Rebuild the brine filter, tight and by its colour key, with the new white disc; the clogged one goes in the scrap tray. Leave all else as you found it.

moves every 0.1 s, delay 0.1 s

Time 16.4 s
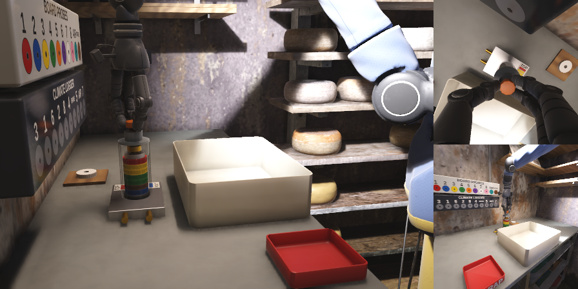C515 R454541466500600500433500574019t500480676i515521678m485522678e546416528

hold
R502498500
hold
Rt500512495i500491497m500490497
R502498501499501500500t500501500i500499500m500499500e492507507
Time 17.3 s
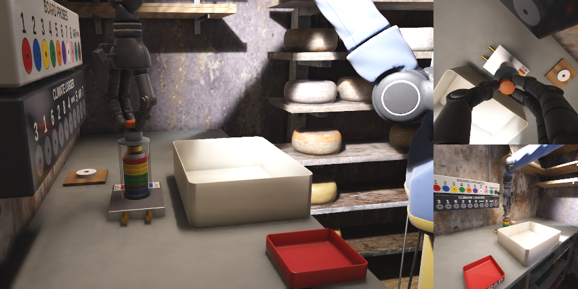C515 R454541466500600500428500570025t500476677i515523678m485524678e544418531

R502498500500523500500t500495500e480521518
R501498500500537500500i500503500m500501500
R501499500501547500500
R501498500501551500500
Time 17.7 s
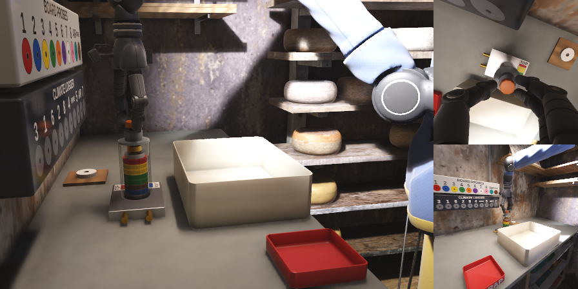C515 R454541466500600499463501593034t500471677i515528678m485529678e538425539

R501498500500552501500
R501499500500551501500
R501499501500551500500
R501498500500549500500e489511503
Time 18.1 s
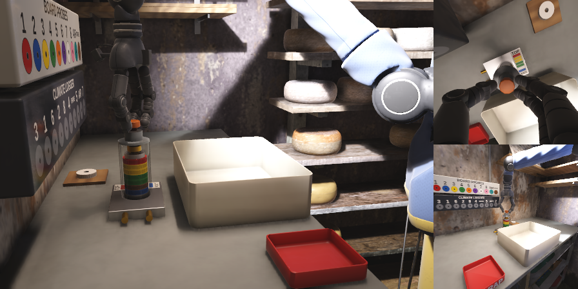C515 R454541466500600500536500593034t500471677i515528678m485528678e533432544

R501498500500546500500
R501498500500545500500
R501499501500547500500
R501499502500549500500
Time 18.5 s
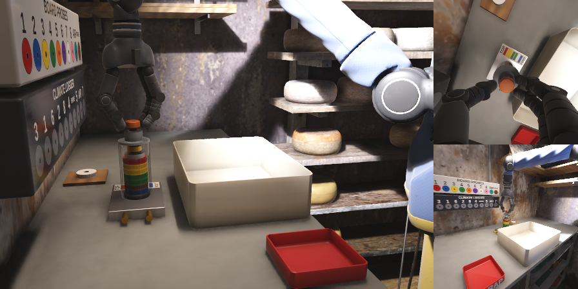C515 R454541466500600499587500549034t500471677i515528678m485528678e530436547

R501498501501551500500
R502498501501551500500
R502498500500549500500
R502499501500547501500e493509503
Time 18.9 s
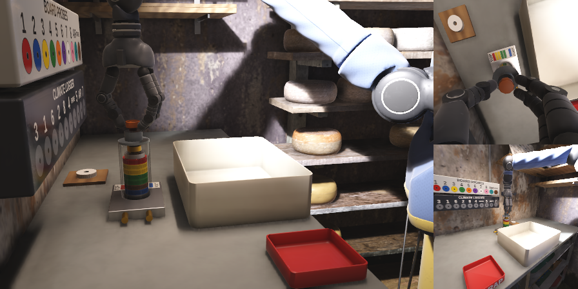C515 R454541466500600500597500477034t500471677i515528678m485528678e525442550

R502499501500546501500e500498497
R503498501500547500500
R503497501500548500500e496505500
R501498501500548500500e496505500
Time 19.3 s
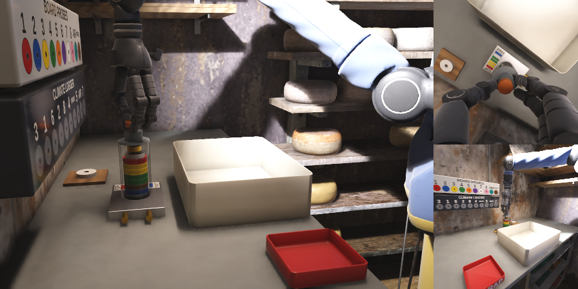C515 R454541467500600500561500421034t500471677i515528678m485528678e525443551

R501498500500546500500e500498497
R502498500500546500500e502495496
R503498500500547501500
R503499500500548501500e493510503
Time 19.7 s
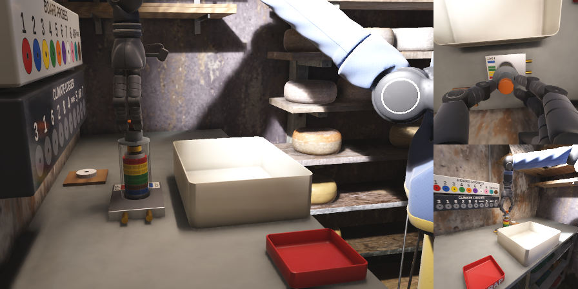C515 R454541467500600500497500400034t500471677i515528678m485528678e525442551

R502499501500547500500e499501498
R502498500500546500500e500498497
R503497499500545501500
R502498500500546501500e497503500
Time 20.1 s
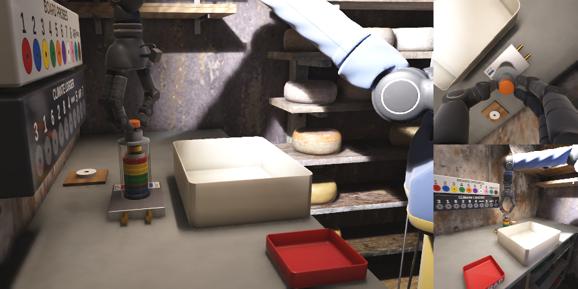C515 R455541466500600501434500425034t500471677i515528678m485528678e525443551

R501499501499546500500e501497497
R502498500500547500500
R503498499500546500500
R501499499500531500500
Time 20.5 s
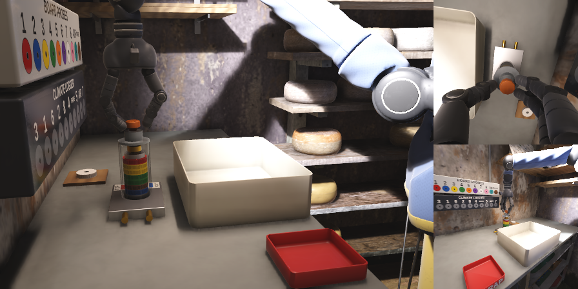C515 R455541466500600501401501483034t500471677i515528678m485528678e525443551

hold
R502498500500502501500
hold
hold
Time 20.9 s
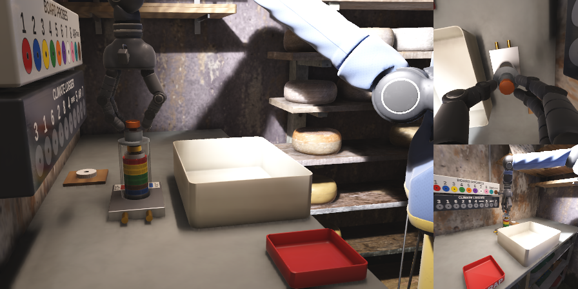C515 R455541466500600500400500502034t500471677i515528678m485528678e524445552

R502499501500499500500t500504500i500496500m500496500e501497497
R502499501500498500500t500506500i500494500m500494500e504492495
R502498501500496500500e505491494
R501498501500495500500t500506500i500494500m500494500e505492495
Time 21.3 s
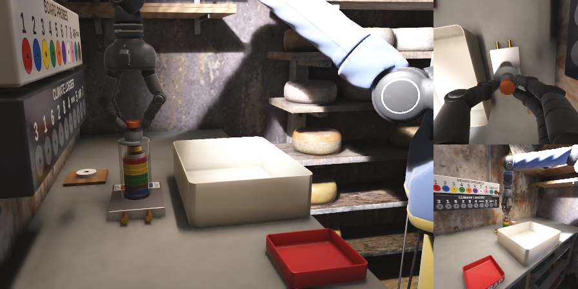C515 R455541466500600500400500500027t500475677i515524678m485524679e525443551

R501498501499494500500t500505500i500499500m500499500e500499498
R502498501500491500500t500502499i500497499m500497499e496505501
R502499501500485500500t500506498i500494498m500494498
R501499500500477500500t500510495i500490496m500490496
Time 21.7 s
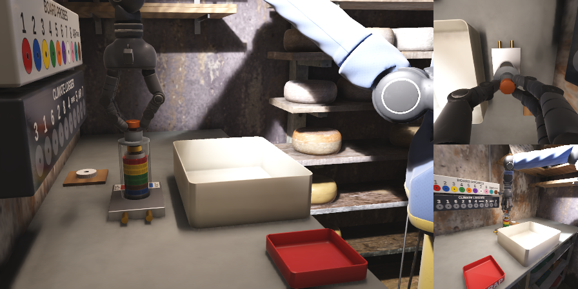C515 R455541467500600500401500488023t500478677i515523679m485523679e526441550

R501498500500466500500t500508497i500493498m500492498
R502498501500456500500m500493498
R501497501500450500500t500509497i500494498m500493498e508487491
R501497501500449500500t500510496i500492497m500492497
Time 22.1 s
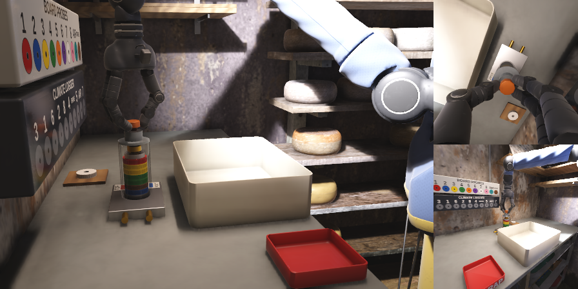C515 R455541467500600500421500439021t500478676i515521678m485522678e528439549

R501497500500450500500t500512496m500491497
R501498500500449500500e508487488
R501497500500449500500
R501497499500448500500i500493498
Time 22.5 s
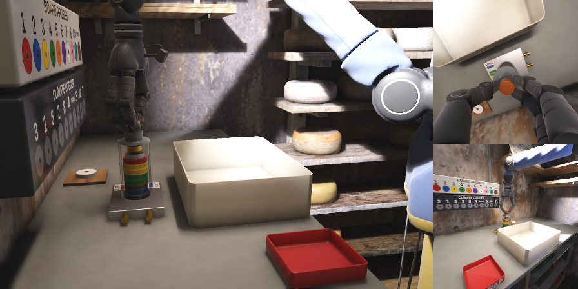C515 R454541467500600501483500402021t500478677i515521678m485522678e533432545

R501497499500447500500e509486485
R501497499500447500500
R501497499499447500500
R501497499499447500500e510486483
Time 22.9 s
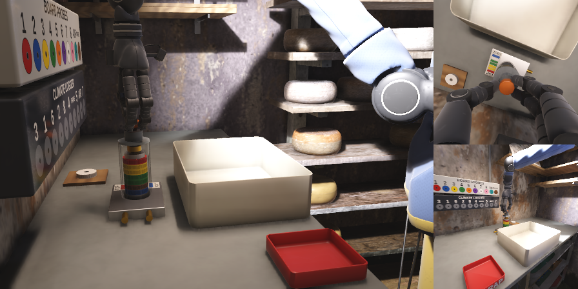C515 R454541467500600501556501417021t500477677i515520678m485521678e538425539

R502497499500447500500
R502497498500447500500
R502497498500447500500
R502497499500449500500e505492486
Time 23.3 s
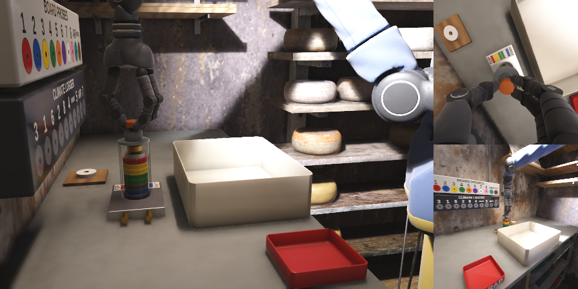C515 R453541467500600500598500480021t500477677i515520678m485521678e544418531

R503497498500451500500e500498493
R503497499499451499500e496502499
R503497499499451499500e495503500
R503497499500452500500e495503500
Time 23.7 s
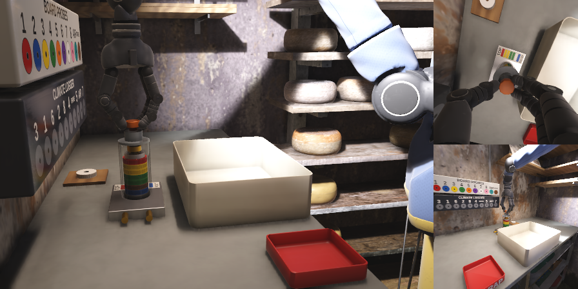C515 R453541466500600500586500550021t500477677i515520678m485521678e546416528

R504497499500452500500e495503500
R504497499500452500500e495503500
R504497499500452500500e496503500
R504497500500452500500e496503499
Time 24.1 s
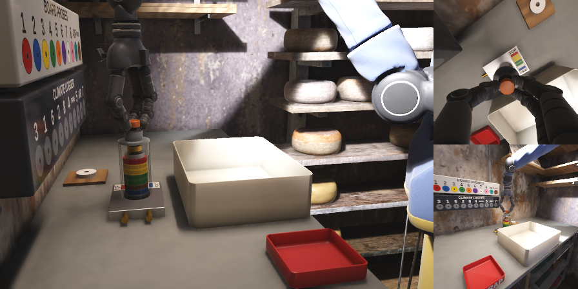C515 R454541466500600500534500594021t500478677i515521678m485521678e546416528

R503497500500451500500e495503499
R503497500500451499500e495503500
R503497501500452499500e495503500
R503498501500452500500e495503500
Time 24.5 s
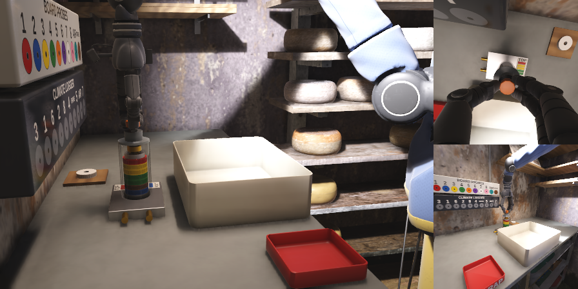C515 R454541466500600500464500593021t500478677i515521678m485522678e546416528

R503497501500458500500e496503500
R502497501500475500500
hold
Rt500509496i500494498m500493498
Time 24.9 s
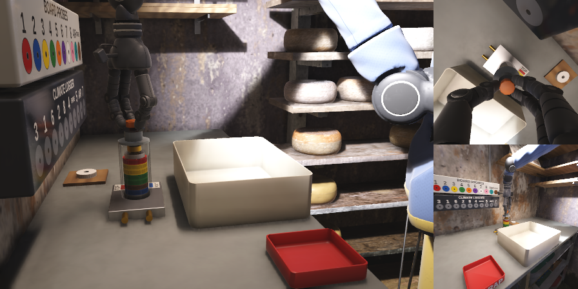C515 R454541466500600500424500565021t500478677i515521678m485522678e546416528

Rt500508497i500495499m500494498
R502498501500501500500t500505498i500497499m500496499
R502498500500503500500t500502500i500499500m500499500e491507504
R501498500500506500500t500499500i500501500m500501500e487511510
R501498501500511500500t500498500i500502500m500502500e483516516
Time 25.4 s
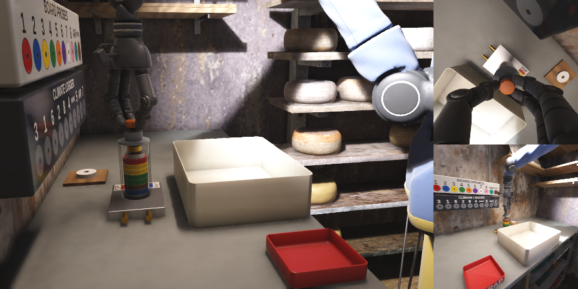C515 R454541466500600500426500567022t500478677i515522678m485523679e546416529

R501498500500519500500t500497500i500504500m500503500e478523521
R501498500500531500500t500495500i500505500m500505500e477525521
R501499500500540500500i500505500m500503500
R501499500501545500500i500503500
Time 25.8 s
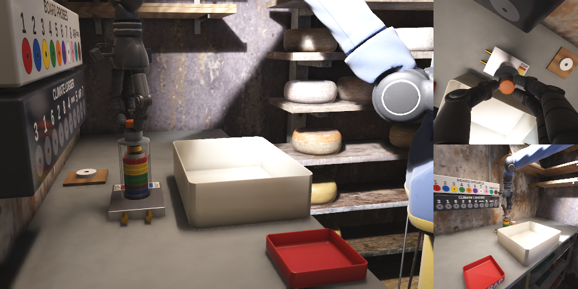C515 R454540466500600499447501585029t500474677i515525678m485526679e539424538

R502498499501548500500i500501500
R501498500500551500500
R501498501500551500500
R501499501500551500500
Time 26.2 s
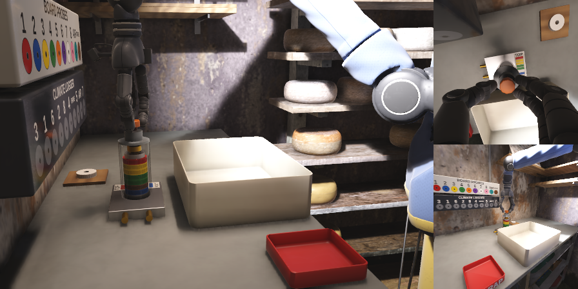C515 R454540466500600500514500599034t500471677i515528678m485527679e534430543

R501498500501548501500e490511504
R501499500500545501500
R501498500500545500500
R501499502500549500500
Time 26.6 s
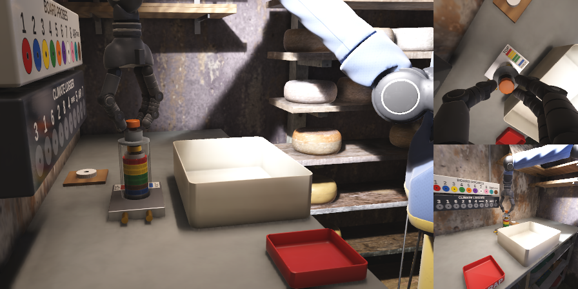C515 R454540466500600500575501566034t500471677i515528678m485527679e530435547

R501499501500551500500
R502498501500551500500
R502498501500551500500
R502498501501549500500
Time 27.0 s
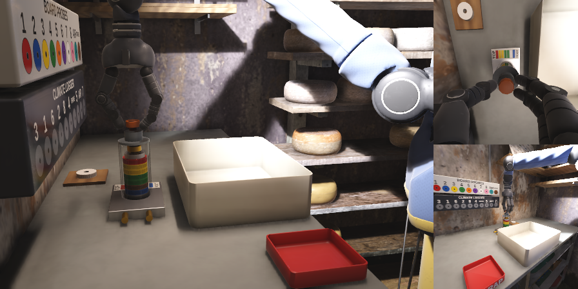C515 R454541466500600499600500499034t500471677i515528678m485527679e526442551

R502498500501547500500e497501497
R502498500500547500500e502495496
R503498501500548501500
R503498501500548501500e496506502
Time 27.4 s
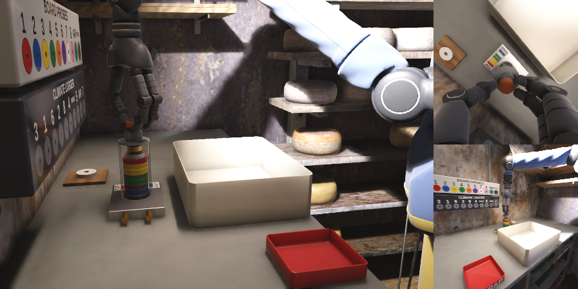C515 R454541467500600500575500434034t500471677i515528678m485527679e525443551

R501499501500547500500e495505500
R501498500500546500500e501496496
R502498500500547500500e501497497
R503497500500548501500
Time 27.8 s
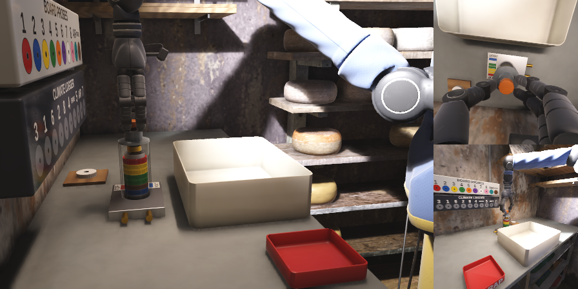C515 R454541467500600500516500401034t500471677i515528678m485527679e525443551

R503499501500548501500e498502500
R502499501500546500500e501498498
R502498500500546500500
R502498499499546500500e492511503
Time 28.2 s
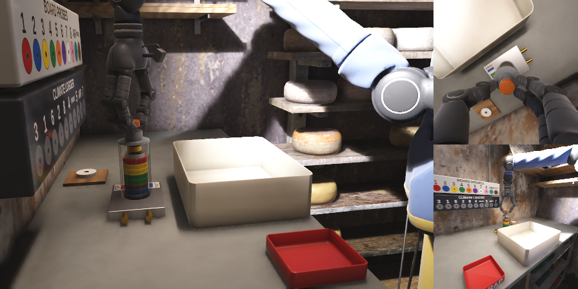C515 R454541467500600501449501414034t500471677i515528678m485527679e526442551

R502499500499545501500e499500499
R502498500500546501500e501498498
R503497499500548500500
R502499499500542500500
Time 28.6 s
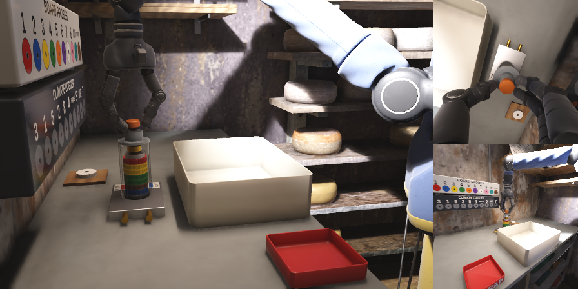C515 R455540467500600500407500464034t500471677i515528678m485527679e526442551

R501499501500523500500
R501498501500507500500
hold
hold
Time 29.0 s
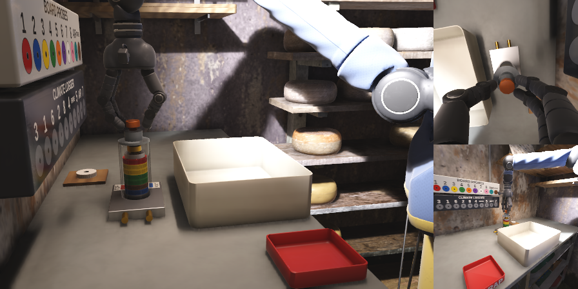C515 R454541467501600500400501502034t500471677i515528678m485527679e524446552

R502499500
Rt500504500i500497500m500496500
R502499500500499500500t500506500i500494500m500494500e501497498
R502499500500498500500t500506500m500494500e504492495
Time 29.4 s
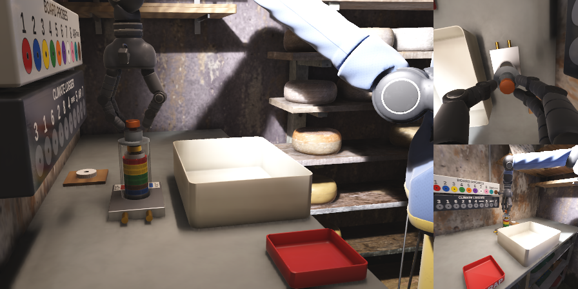C515 R455541467501600500400501502033t500472677i515527678m485527679e524446552

R502498500500497501500t500506500i500494500m500494500e505491494
R501498500500496501500t500506499i500498499m500499499e505492495
R501498501500494500500t500504498i500497499m500495498e500498498
R501498501500491500500t500508497i500494498m500492497
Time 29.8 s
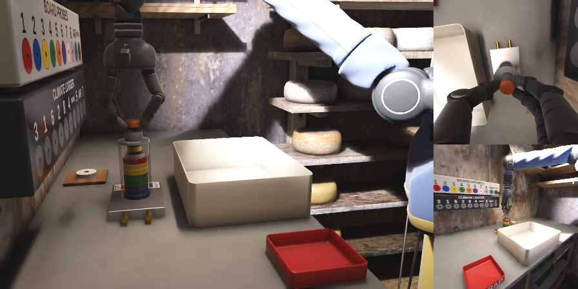C515 R455541466500600500400500498023t500477677i515522679m485523679e526441550

R501498501500486500500t500512495i500490497m500488496e496505501
R502498501500480500500i500491497m500490497
R502498501500469500500t500513495m500490497
R501498501500457500500t500509497i500494498m500492498e506489492
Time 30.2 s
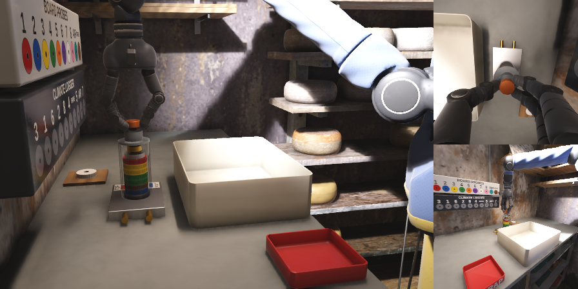C515 R455541467500600500402500478021t500478677i515521678m485522678e526441550

R501498500500451500500
R501498500500449500500t500511496i500493498m500491497
R501498500500449500500t500513495i500492497m500490496
R501498500500450499500e509486488
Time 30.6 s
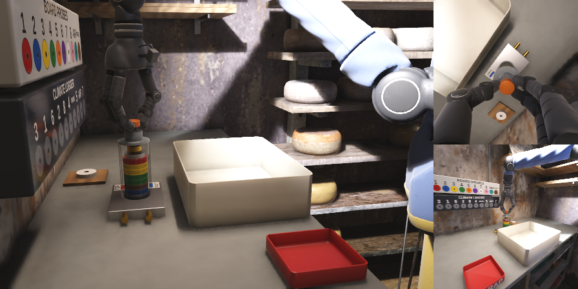C515 R454541467500600500438500422021t500478677i515521678m485521678e530436547

R501497500500449499500m500490497
R501497500500448500500
R501497499499447500500
R501497500499447500500e510485485
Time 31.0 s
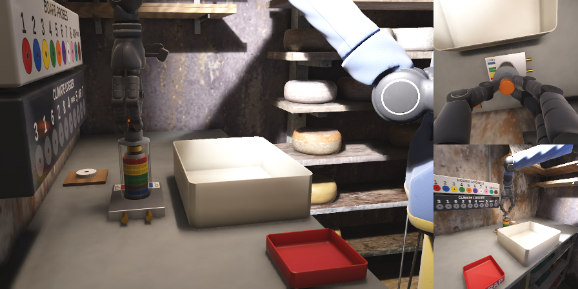C515 R454541467500600501507501400020t500477677i515520678m485521678e535429542

R501497499500447500500
R501497499500447501500
R501497499500447500500
R502497499500447500500
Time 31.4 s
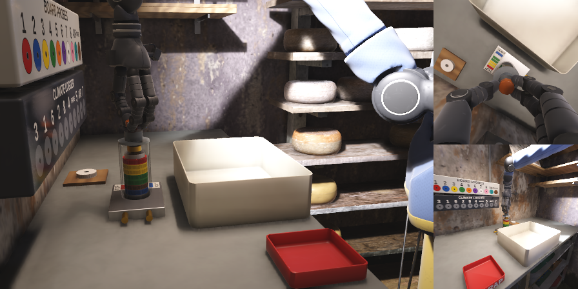C515 R454541467500600500575500434020t500477677i515520677m485521678e541422536

R502497498500448500500e510487480
R502497499499449500500
R502497499499450500500e501497492
R502497499500451500500e496502499
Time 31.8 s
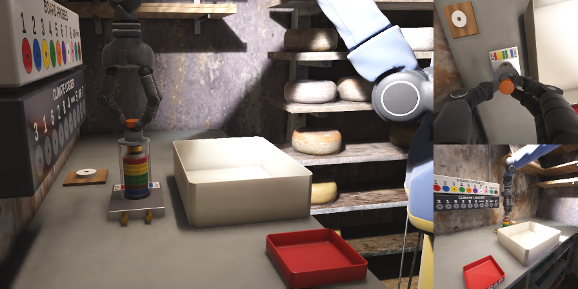C515 R453541467500600500600500504020t500477677i515520677m485521678e546416528

R502497499500452500500e495504500
R503497499500452500500e496503500
R503497499500452500500e496503500
R503497499500452500500e495503500
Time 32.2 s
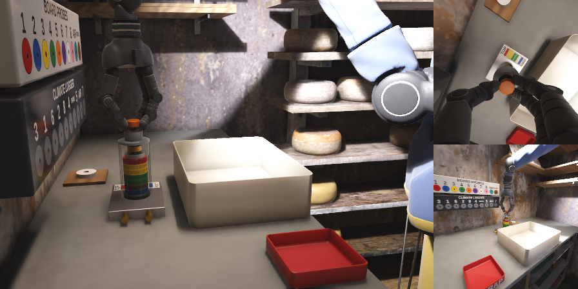C515 R454541466500600500573500568020t500478677i515520677m485521678e546416528

R503497499500451500500e495503500
R503497500500451500500e495502499
R503497500500452500500e496502499
R503497500500452500500e496503500
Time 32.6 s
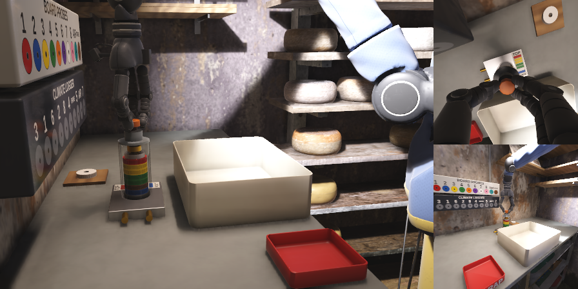C515 R454541466500600500510500599020t500478677i515521678m485521678e546416528

R503497500500452500500e496504500
R502497501500452500500e495503500
R502497501500455500500e495503499
R502497501500471500500
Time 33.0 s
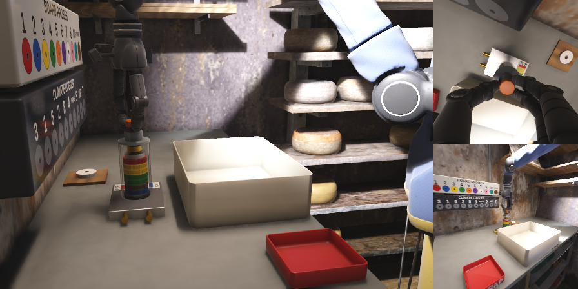C515 R454541466500600500444500583020t500478676i515521678m485521678e546416528

R501497500500489500500
Rt500511496i500494498m500492497
Rt500509497i500495499m500493498
Rt500507497i500496499m500494498
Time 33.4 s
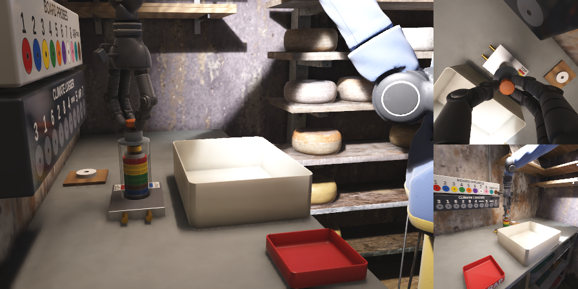C515 R454541466500600500424500566021t500478676i515521678m485521678e546415528

R501497501500502500500t500503499i500499499m500498499e492507505
R501498501500505500500t500499500i500501500m500501500e488510511
R501498500500511500500t500498500i500502500m500502500e484515516
R502498500500518500500t500497500i500504500m500503500e480521520
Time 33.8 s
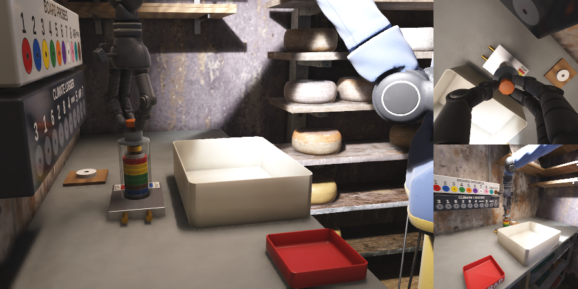C515 R454540466500600500428500569024t500476677i515522678m485522679e545417530

R502499500500529500500t500497500i500505500m500504500e477525522
R501498500500538500500t500496500i500506500m500504500
R501498500500544500500i500503501
R501498499500548500500i500501500
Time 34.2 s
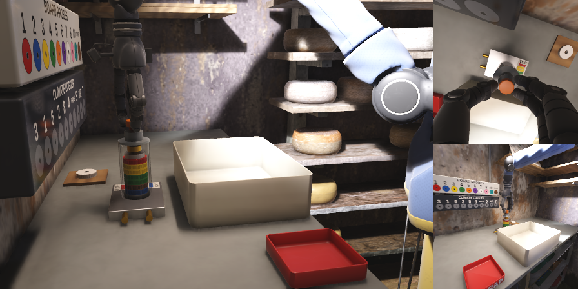C515 R454540466500600500466500594032t500472677i515527678m485527679e538425539

R501498500500550500500
R501499500500551500500
R501499501501551500500m500500499
R501499501501548500500e490511503
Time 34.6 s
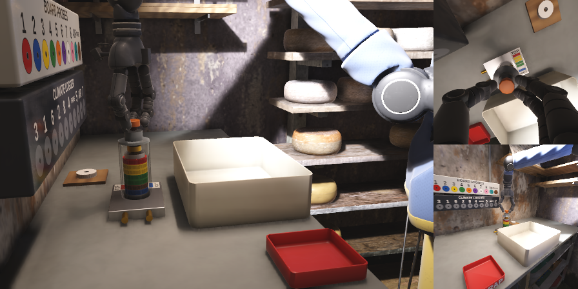C515 R454540466500600499538501593034t500471677i515527678m485528679e533432545

R501499500500546500500
R502498500500545501500
R501498501500548501500
R501498501500550500500
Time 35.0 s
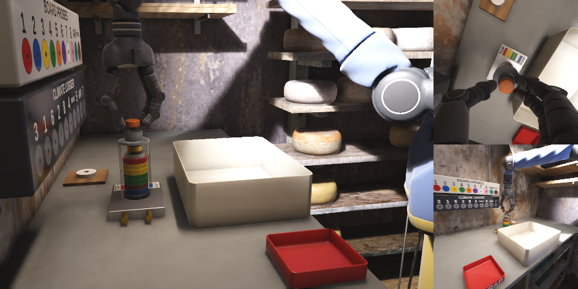C515 R454540466500600500588500548034t500471677i515527678m485527678e530437548

R501498501500551500500
R502499501500552500500
R502498501500549500500
R502498501500547500500e495504499
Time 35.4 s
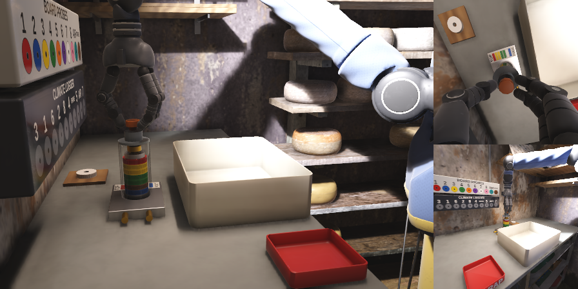C515 R454540467500600499597500475034t500471677i515527678m485527678e525443551

R502498501501546500500e501495495
R503498500501548500500
R503498500500549500500e496506501
R501499501500547501500e496506502
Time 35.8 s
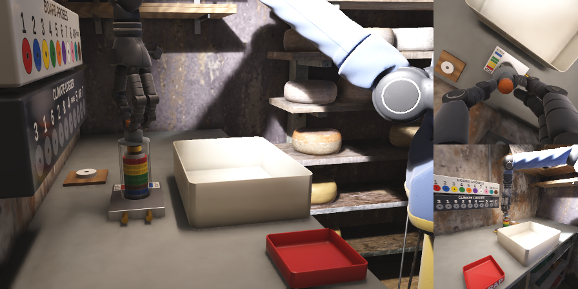C515 R454540467500600500558500419034t500471677i515527678m485527678e525443551

R502498502500546501500e502497497
R503498500500546500500e502496497
R503498500500548500500
R502498500500548500500e497503500
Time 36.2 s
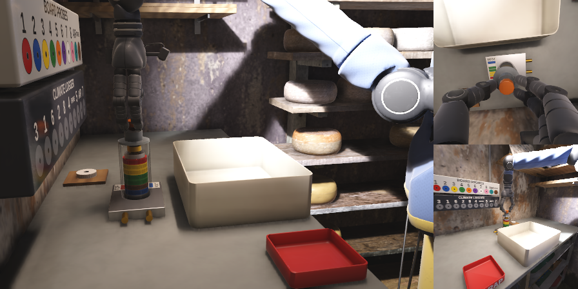C515 R454540467500600501494501400034t500471677i515527678m485527678e526442551

R501499500499547501500e501498498
R502498500500546501500
R503498500500546500500
R502499500500546500500e497502499
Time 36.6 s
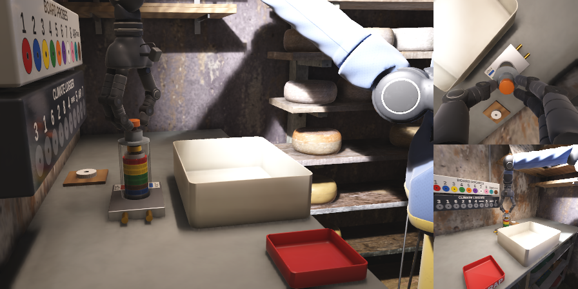C515 R455540467500600501432500427034t500471677i515527678m485527678e526442551

R501499500500546501500e501497497
R503497499500547501500
R503498499499544500500
R501499500499527500500
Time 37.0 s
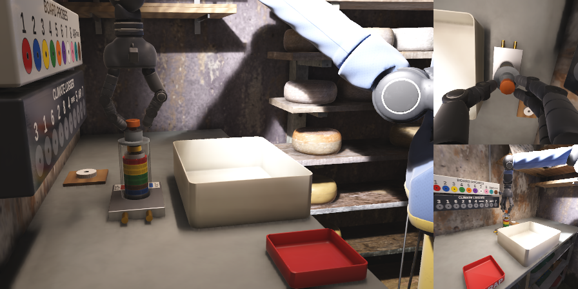C515 R455540466500600500401500486034t500471677i515527678m485527678e525443551

R501499501500510500500
hold
hold
hold
